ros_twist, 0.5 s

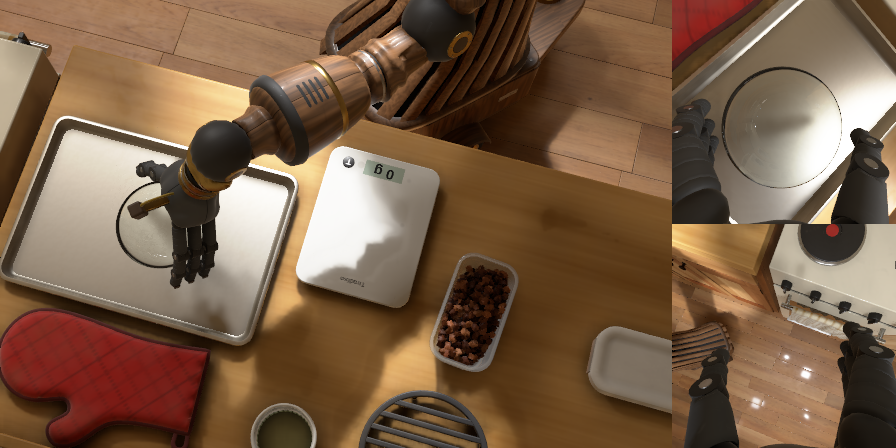R 694 -253 205, 15 41 -90, 94 -35 0, 126, tips 0 -75 145, 23 74 147, 0 74 147, -23 74 147. L 696 349 56, 45 -10 -89, -6 -99 8, 126, tips 0 86 138, 23 -85 140, 0 -85 140, -23 -85 140. Camera 683 844 1424, -14 -26 -96, -87 49 -1

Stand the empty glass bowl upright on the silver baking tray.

right_twist: {linear: {x: 0.000, y: 0.000, z: 0.000}, angular: {x: 0.00, y: 0.00, z: 0.00}}
right_gripper: {position: 0.126}
right_thumb: {thumb_x: 0.000, thumb_y: 0.000, thumb_z: 0.000}
right_index: {index_x: 0.000, index_y: 0.000, index_z: 0.000}
right_middle: {middle_x: 0.000, middle_y: 0.000, middle_z: 0.000}
right_ring: {ring_x: 0.000, ring_y: 0.000, ring_z: 0.000}
left_twist: {linear: {x: -0.077, y: 0.018, z: 0.140}, angular: {x: 0.00, y: 0.00, z: 0.00}}
left_gripper: {position: 0.126}
left_thumb: {thumb_x: 0.000, thumb_y: 0.000, thumb_z: 0.000}
left_index: {index_x: 0.000, index_y: 0.000, index_z: 0.000}
left_middle: {middle_x: 0.000, middle_y: 0.000, middle_z: 0.000}
left_ring: {ring_x: 0.000, ring_y: 0.000, ring_z: 0.000}
